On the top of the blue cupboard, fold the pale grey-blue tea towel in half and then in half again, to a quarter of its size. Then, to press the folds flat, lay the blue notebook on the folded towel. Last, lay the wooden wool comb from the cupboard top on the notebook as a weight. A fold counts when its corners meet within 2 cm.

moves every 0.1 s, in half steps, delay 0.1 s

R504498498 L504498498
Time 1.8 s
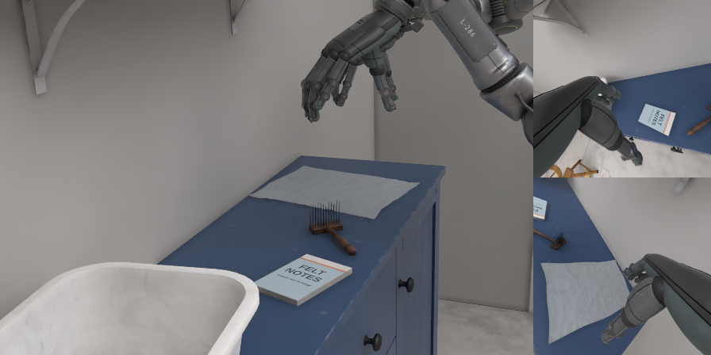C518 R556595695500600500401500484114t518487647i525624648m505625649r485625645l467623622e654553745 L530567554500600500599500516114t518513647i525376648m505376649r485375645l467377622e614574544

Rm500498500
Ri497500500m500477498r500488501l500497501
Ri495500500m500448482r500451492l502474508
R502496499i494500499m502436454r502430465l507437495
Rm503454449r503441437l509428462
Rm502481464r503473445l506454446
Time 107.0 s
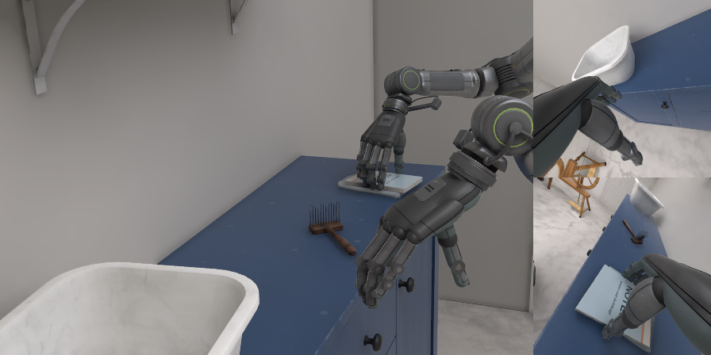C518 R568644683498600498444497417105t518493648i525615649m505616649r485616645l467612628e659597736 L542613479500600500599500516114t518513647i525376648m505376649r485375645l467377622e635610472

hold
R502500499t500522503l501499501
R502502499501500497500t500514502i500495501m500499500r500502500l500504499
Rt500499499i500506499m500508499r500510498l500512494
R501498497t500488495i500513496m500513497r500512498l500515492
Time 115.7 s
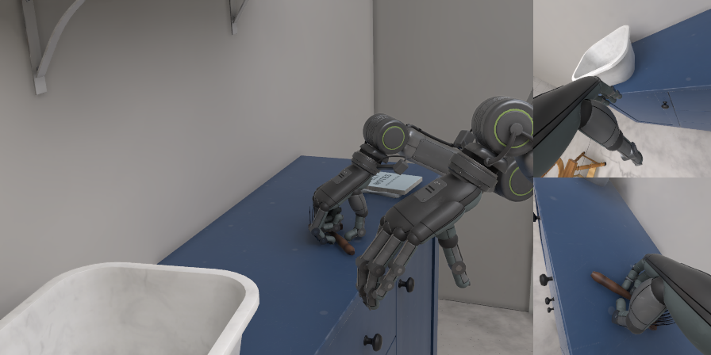C518 R528650602500600500404500473008t521538628i521575630m507552588r488548579l474546571e627629636 L542613479500600500599500516114t518513647i525376648m505376649r485375645l467377622e636610472

R501500502t500503500
hold
Rt500502500
Rt500502500
Rt500502500
Rt500502500
Rt500502500
Rt500502500
Rt500502500
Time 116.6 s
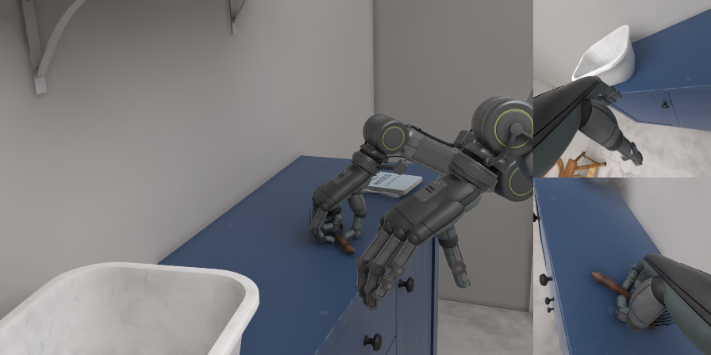C518 R528651602500600500404500473003t521543628i521576629m507552588r488548579l474546571e627629636 L542613479500600500599500516114t518513647i525376648m505376649r485375645l467377622e635610472

Rt500502500
Rt500503500
R501500502
R501502502t500499500
Rt500504497i501494498m500500498r500500498l501501499
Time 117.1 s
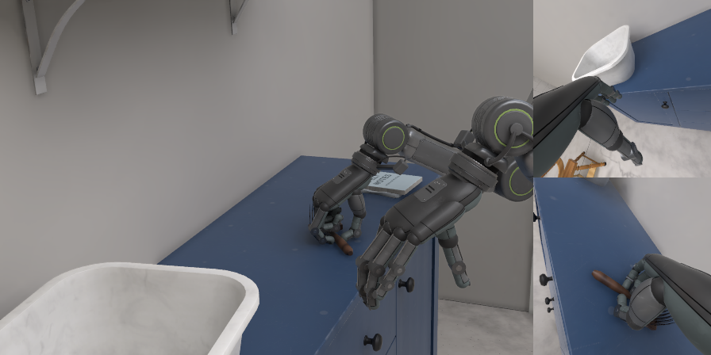C518 R528651602500600500404500473001t521545628i521576629m507552588r488548579l474546571e627629636 L542613479500600500599500516114t518513647i525376648m505376649r485375645l467377622e635610472

Rt501511493i502487495m500500496r500500496l501501497
Rt502517489i503482491
Rt502516490i503485492m500500496r500500496l501500497
Rt502517491i503485493m500500496r500500497l501501497
R503500501t502516491m500500496r500500497
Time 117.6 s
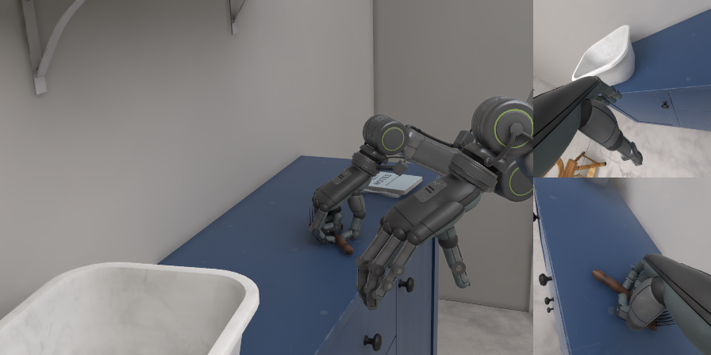C518 R528651602500600500404500473000t521547626i521573628m507552583r488548574l475547567e627629636 L542613479500600500599500516114t518513647i525376648m505376649r485375645l467377622e635610472

Rm500500496r500500497l500500497
Rm500500496r500501497l500500497
hold
R503502501m500500497r500501497l500501498
hold
Rm500501498r500501498l500501498
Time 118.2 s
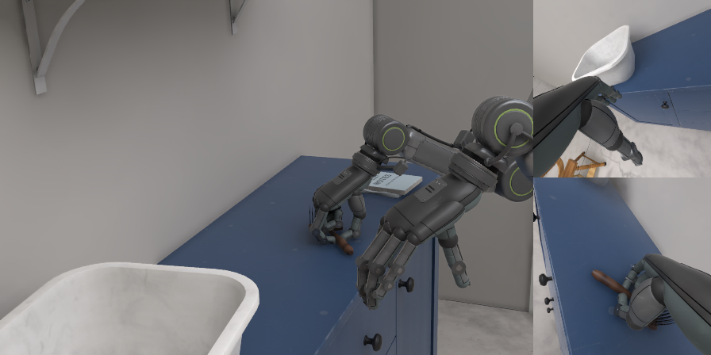C518 R528651602499600500404499473000t521547626i522573628m508552576r489549569l475548562e628629636 L542613479500600500599500516114t518513647i525376648m505376649r485375645l467377622e636610472

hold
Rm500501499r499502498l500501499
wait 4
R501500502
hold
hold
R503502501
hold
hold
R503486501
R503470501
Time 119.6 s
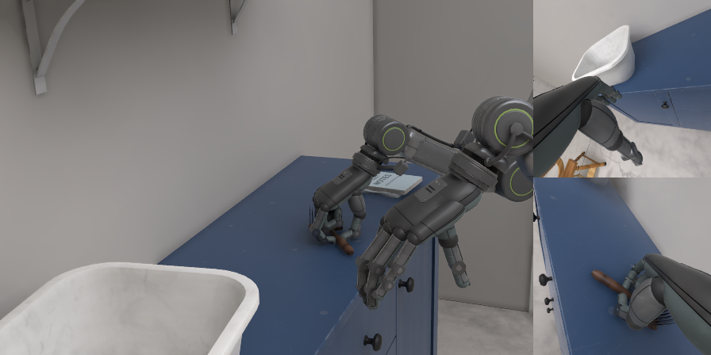C518 R528651602499600500404499473000t521547626i522573628m507554575r488550567l474550560e628629636 L542613479500600500599500516114t518513647i525376648m505376649r485375645l467377622e635610472

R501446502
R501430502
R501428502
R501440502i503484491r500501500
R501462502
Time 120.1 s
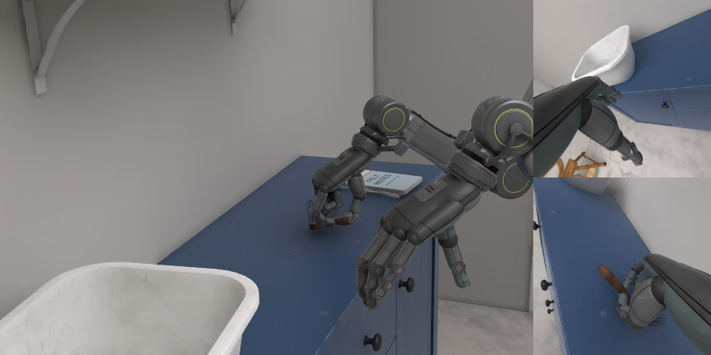C518 R528640602500600500404500473000t521547626i522573629m507554575r488551567l474550560e624627636 L542613479500600500599500516114t518513647i525376648m505376649r485375645l467377622e635610472

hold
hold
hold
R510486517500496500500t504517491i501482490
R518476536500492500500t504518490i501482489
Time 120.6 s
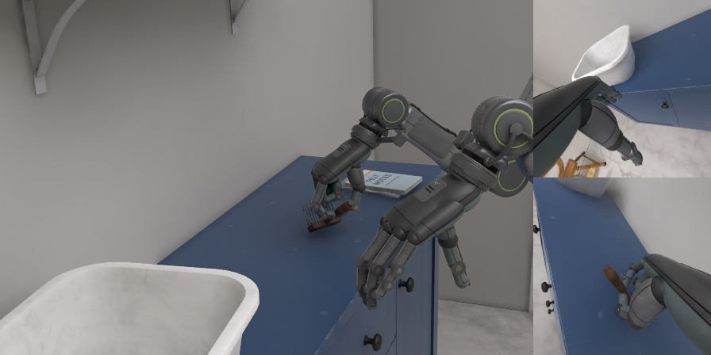C518 R528636602500600500404500473000t521547626i525573629m507554575r488551567l474550560e621626636 L542613479500600500599500516114t518513647i525376648m505376649r485375645l467377622e635610472

R528462562500486500500t505519489i499481488
R534458577500484500500i493482489
R540458589500480500500t508518490i495480488
R543462595500480500500i503480488
R544470599499478498500
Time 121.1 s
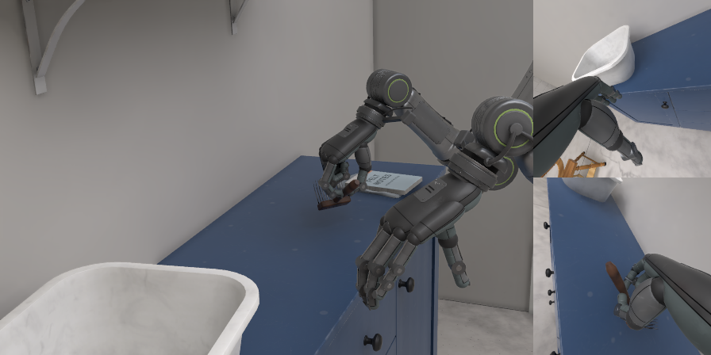C518 R536628618499600500408499461000t522547627i524573629m507554575r488551567l474550560e620626656 L542613479500600500599500516114t518513647i525376648m505376649r485375645l467377622e636610472

R544478599499478498500
R545486600499478498500
R547492600499480498500
R547494600500480500500
R547494600500478500500
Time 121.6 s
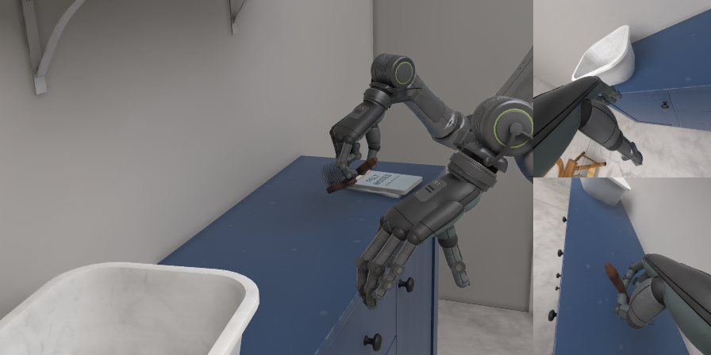C518 R544626637500600500415500448000t522547627i525573629m507554575r488551567l474550560e623623682 L542613479500600500599500516114t518513647i525376648m505376649r485375645l467377622e636610472

R545494600500478500500
R545494600499478498500
R547496600499478498500
R546496598500478500500
R546496598500480500500
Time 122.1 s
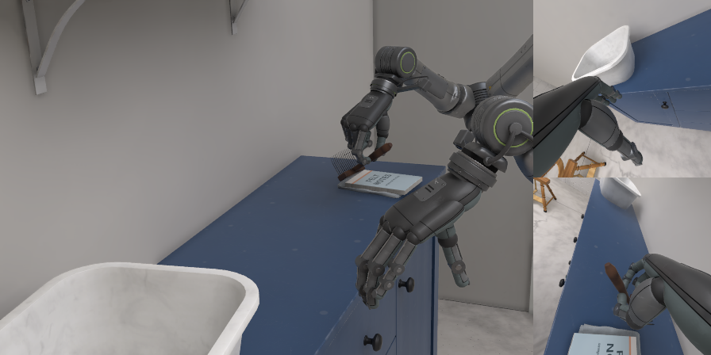C518 R555625661500600500426500433000t522547627i525573629m507554575r488551567l474550560e638606720 L542613479500600500599500516114t518513647i525376648m505376649r485375645l467377622e635610472

R544494599500480500500
R545494596500480500500
R544494592500480500500
R537494578500484500500
R529494559500488500500
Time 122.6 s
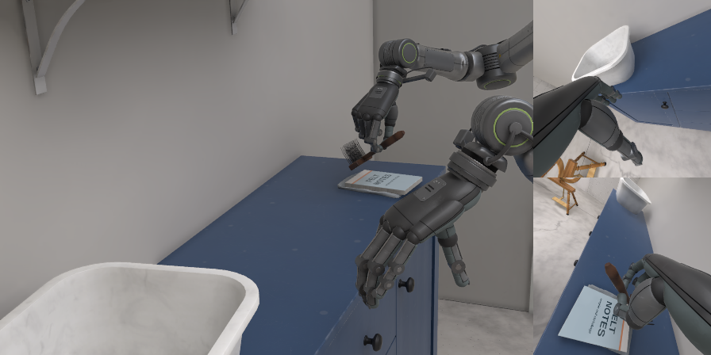C518 R564625682500600500436500423000t523547627i525573629m507554575r488551567l474550560e651584742 L542613479500600500599500516114t518513647i525376648m505376649r485375645l467377622e635610472

R517496534
hold
hold
hold
Rt505520489i501480487
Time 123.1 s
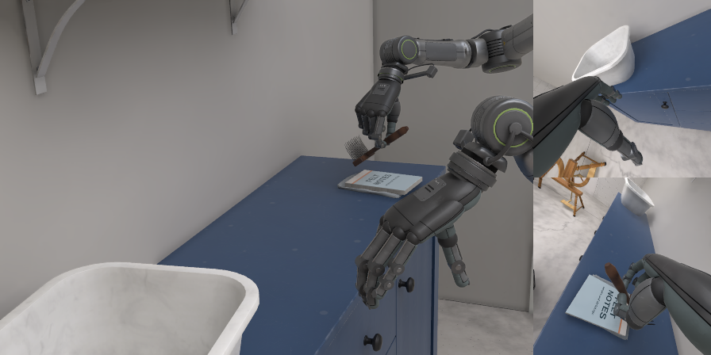C518 R565625686500600499439500421000t522547627i525573629m507554575r488551567l474550560e654579746 L542613479500600500599500516114t518513647i525376648m505376649r485375645l467377622e635610472

hold
R503496497
R504496494
Ri504481488
hold
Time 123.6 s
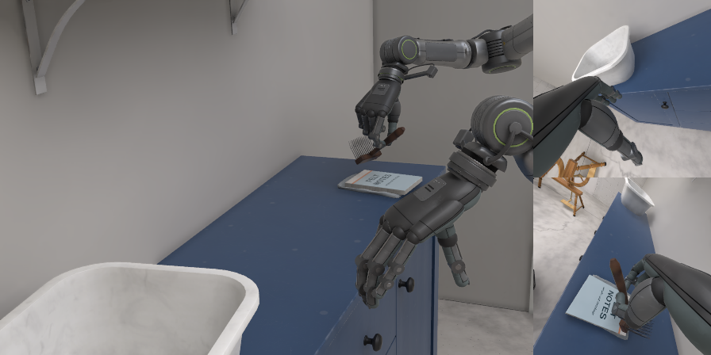C518 R566625686500600500439500421000t526547628i521572629m507554575r488551567l474550560e654579745 L542613479500600500599500516114t518513647i525376648m505376649r485375645l467377622e635610472

hold
R500504500500486500500
R498516501500472500500
R495526502500462500500
R496532502500464500500
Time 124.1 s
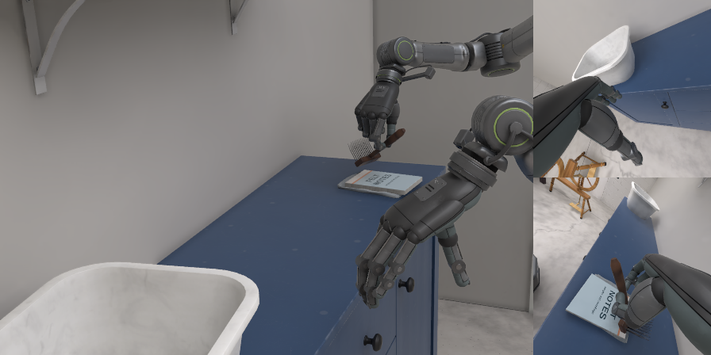C518 R565627686500600500449500414000t526547628i521572629m507554575r488551567l474550560e652583743 L542613479500600500599500516114t518513647i525376648m505376649r485375645l467377622e635610472

R499532498501474502500
R505532496t500520488
R510530493
R516528491
R519528489
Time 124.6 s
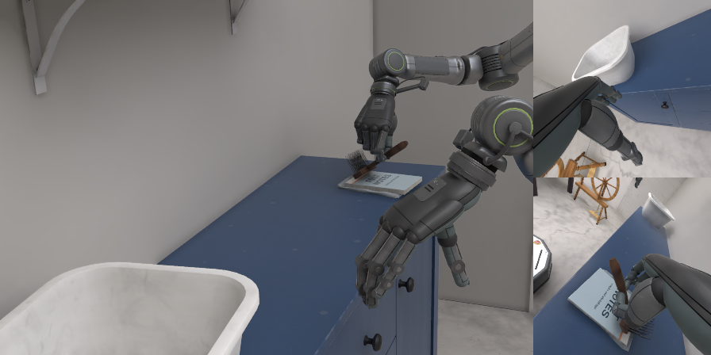C518 R566635685500600500459500409000t525547628i521573629m507554575r488551567l474550560e651590739 L542613479500600500599500516114t518513647i525376648m505376649r485375645l467377622e635610472

R519528489
R515530489
R513530490
R512530492
R510530493
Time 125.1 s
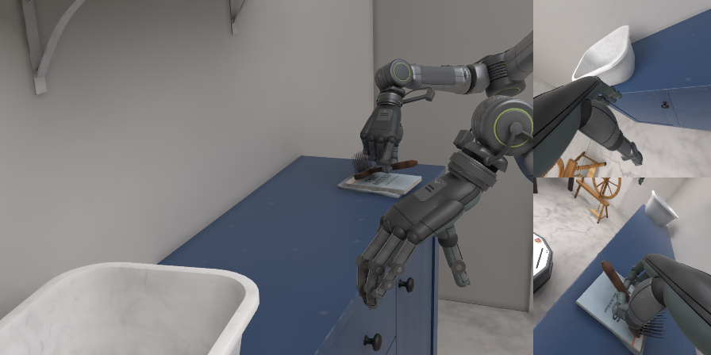C518 R568641683499600500459500409000t525547627i521573629m507554575r488551567l474550560e654594737 L542613479500600500599500516114t518513647i525376648m505376649r485375645l467377622e635610472

R507526497
R505522498499500498500t500519489i504480488
R504514498
R504508498
hold
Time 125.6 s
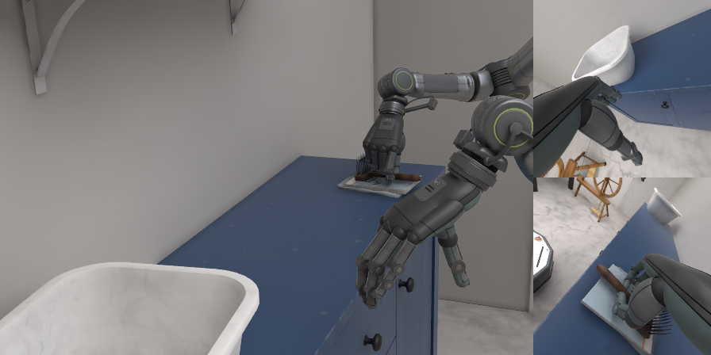C518 R569646683499600501459500409000t525548627i523573629m507554575r488551567l474550560e656599734 L542613479500600500599500516114t518513647i525376648m505376649r485375645l467377622e635610472

hold
hold
R502496499500500500500
hold
hold
hold
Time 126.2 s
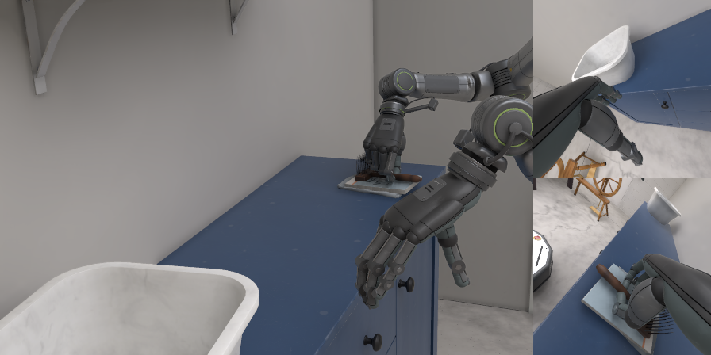C518 R569646683499600501459501409000t525548627i523573629m507554575r488551567l474550560e657599734 L542613479500600500599500516114t518513647i525376648m505376649r485375645l467377622e635610472

hold
R502500499t500512494i502486492
Rt500503499i500496499
Rt500499500i499500500
Ri499500500
Rt500500499i501500499
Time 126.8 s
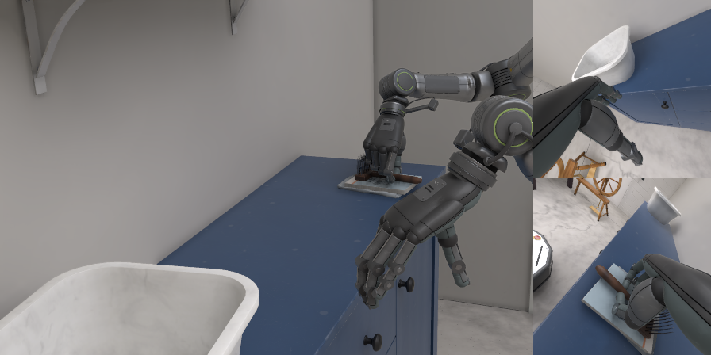C518 R570646683499600501459500409000t525546628i522574630m507554575r488551567l474550560e657599734 L542613479500600500599500516114t518513647i525376648m505376649r485375645l467377622e635610472

Rt500500499i501500499
Rt500497500i501503499
Rt498488502i499508500m500499505r500498503l500498504
Rt495482502i498512500m500499507r500497505
Rt495484501i497511500m500500507r500498508l501498507
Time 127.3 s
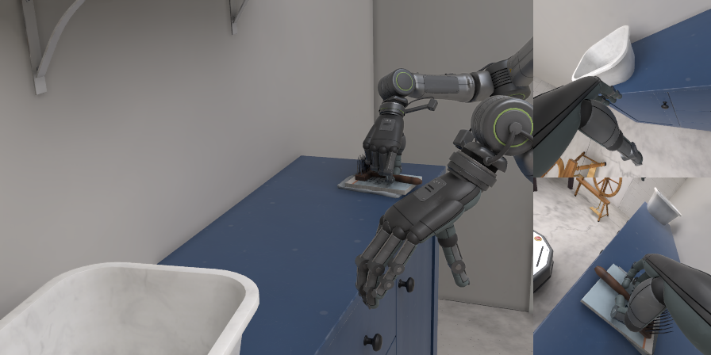C518 R569646683499600501459500409010t524538629i522580629m507553577r488550569l474548562e656599734 L542613479500600500599500516114t518513647i525376648m505376649r485375645l467377622e635610472

Rt496489499i497507501m500500507r500499506
Ri498502500m500499506r500500505
Rm500499505l500500502
Ri500499500r500500502l500500502
Ri500499500r500500502
